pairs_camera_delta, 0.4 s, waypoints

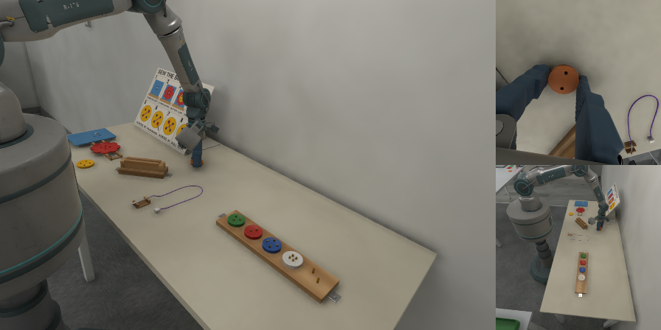R -194 -6 1142, -6 93 37, 22 37 -90, 49. Base. Camera 552, 9 -88 -46

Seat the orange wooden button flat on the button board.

position x=+12 y=-38 z=-33 rotation rx=-0.8 ry=+4.7 rz=+2.7 grip=-8 | base forward=+0 left=+0 turn_left=+0.0
